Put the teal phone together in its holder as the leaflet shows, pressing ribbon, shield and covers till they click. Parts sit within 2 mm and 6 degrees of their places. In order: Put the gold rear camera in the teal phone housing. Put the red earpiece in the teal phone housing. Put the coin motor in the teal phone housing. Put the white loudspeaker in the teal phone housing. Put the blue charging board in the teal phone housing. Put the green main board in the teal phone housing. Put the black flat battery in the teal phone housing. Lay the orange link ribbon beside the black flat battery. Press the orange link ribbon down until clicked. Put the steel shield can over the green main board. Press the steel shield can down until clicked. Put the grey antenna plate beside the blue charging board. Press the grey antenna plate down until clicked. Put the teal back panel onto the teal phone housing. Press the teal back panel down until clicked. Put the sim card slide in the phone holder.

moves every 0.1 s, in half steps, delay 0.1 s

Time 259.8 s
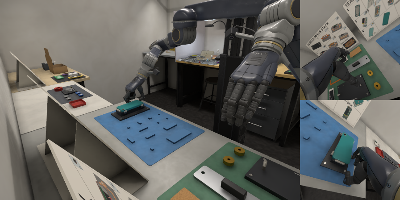C522 R477589467499600500415499448029t516516607i516578607m506543574r490540566l479539560e512531559 L552547348500600500578500563096t515512623i521394624m504394625r487393622l472396602e623554356

R505498495
R504498497
hold
hold
R494496511
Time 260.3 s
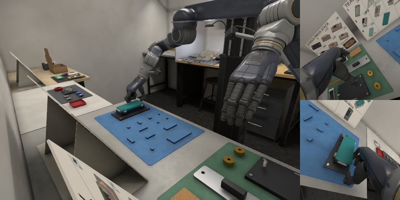C522 R478589466499600500415499448029t516516607i516578607m506543574r490540566l479539560e511532558 L552546348500600500578500563096t515512623i521394624m504394625r487393622l472396602e623554356

R483492521
R470480527
R460466530
R452448531
R448436530
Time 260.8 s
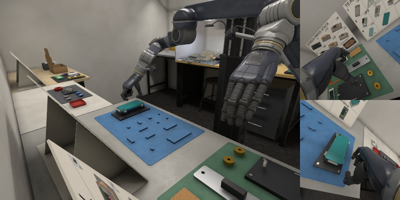C522 R473586470500600500415499447029t516516607i516578607m506543574r490540566l479539560e513524562 L552546348500600500578500563096t515512623i521394624m504394625r487393622l472396602e623554356

R450434528
R453440525500500500500e497432505
R466456519
R479470511
R491486507
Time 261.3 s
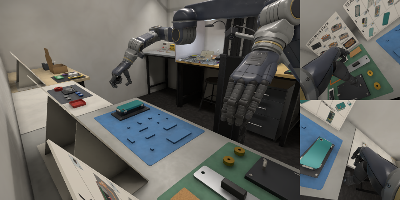C522 R459570478500600500415500447029t516516607i516578607m506543574r490540566l479539560e512506564 L552546348500600500578500563096t515512623i521394624m504394625r487393622l472396602e623554356

hold
hold
hold
hold
hold
